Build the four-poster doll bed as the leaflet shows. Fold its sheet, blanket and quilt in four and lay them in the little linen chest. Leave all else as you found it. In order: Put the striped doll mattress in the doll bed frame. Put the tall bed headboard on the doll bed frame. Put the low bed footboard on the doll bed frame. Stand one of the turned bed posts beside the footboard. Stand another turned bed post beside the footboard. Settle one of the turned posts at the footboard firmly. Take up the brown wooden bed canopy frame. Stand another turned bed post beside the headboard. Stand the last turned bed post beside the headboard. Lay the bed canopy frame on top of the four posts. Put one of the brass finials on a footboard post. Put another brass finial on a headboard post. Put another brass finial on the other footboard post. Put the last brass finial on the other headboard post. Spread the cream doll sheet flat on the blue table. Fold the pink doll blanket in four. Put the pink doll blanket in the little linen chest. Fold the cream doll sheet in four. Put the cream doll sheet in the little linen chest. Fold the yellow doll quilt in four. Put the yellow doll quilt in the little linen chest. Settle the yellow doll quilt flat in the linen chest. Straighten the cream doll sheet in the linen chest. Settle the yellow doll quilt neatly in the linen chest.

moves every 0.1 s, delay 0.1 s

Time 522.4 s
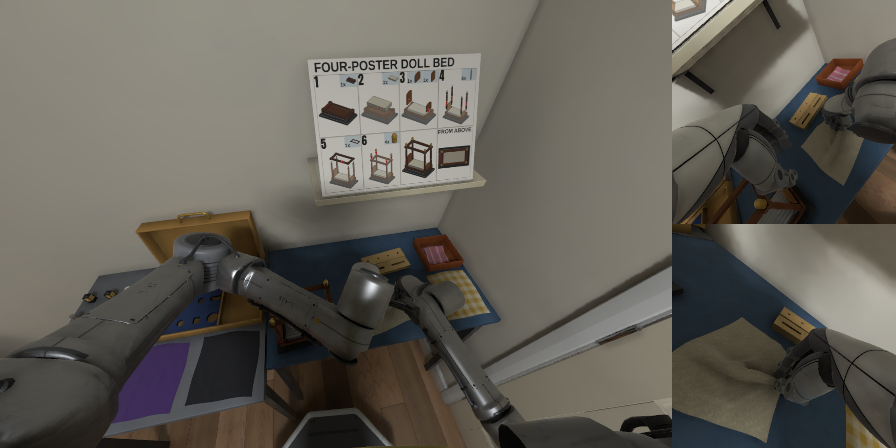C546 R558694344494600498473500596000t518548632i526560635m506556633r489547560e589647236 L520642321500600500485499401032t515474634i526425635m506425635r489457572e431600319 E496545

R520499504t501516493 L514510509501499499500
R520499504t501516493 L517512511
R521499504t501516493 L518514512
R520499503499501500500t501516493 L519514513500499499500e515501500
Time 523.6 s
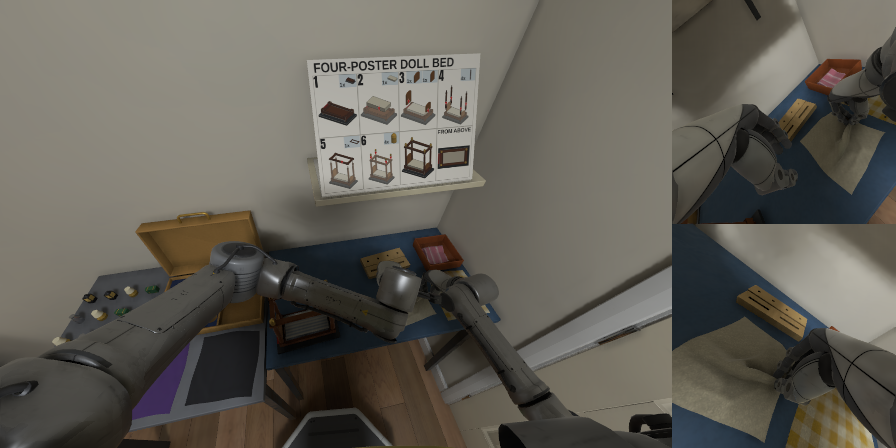C546 R582695349494600497473501596000t518548632i526560635m506556633r489547560e604640239 L541663336502600499488500401032t515474634i526425635m506425635r489457572e448605315 E496545

R509498502500501499500t501516493 L510523510500499499500e512506495
R506499500t501516493 L510524510500499498500e512506495
Rt501516493 L510524509e512506494
R500499499t501516493 L510523509
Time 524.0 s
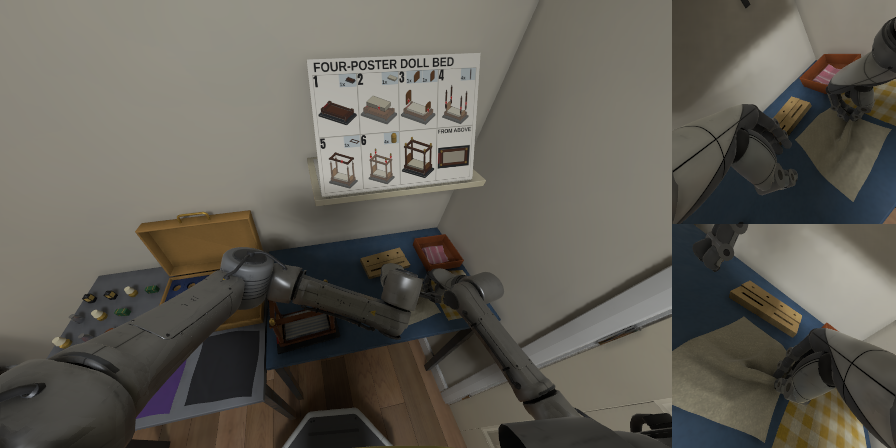C546 R585695349495600497474501597000t518548632i526560635m506556633r489547560e605640240 L546673340503600499489499401032t515474634i526425635m506425635r489457572e453608313 E496545

Rt501516493 L510522509500500499500
Rt501516493 L508520508
Rt501516493 L506516507500499498500
Rt501516493 L504510504
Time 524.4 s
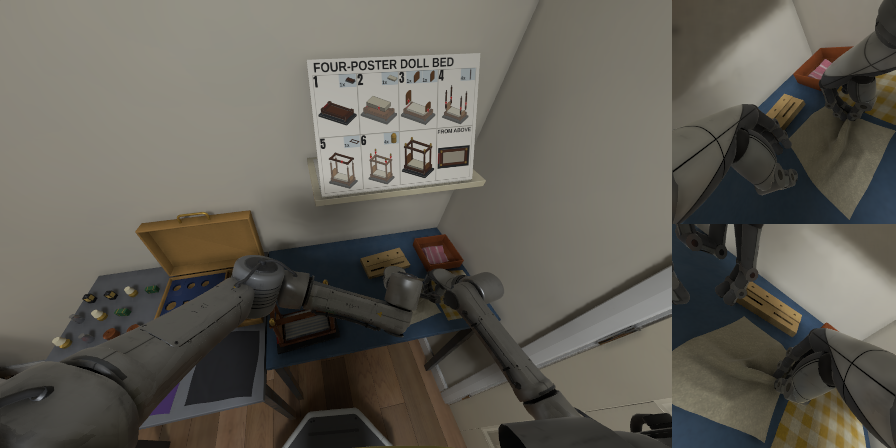C546 R585695349495600497474501597000t518548632i526560635m506556633r489547560e605640240 L550681344504600498489499401032t515474634i526425635m506425635r489457572e458610310 E496545

Rt501516493
Rt501516493
Rt501516493 L499499499
Rt501516493
Rt501516493 Le503493504
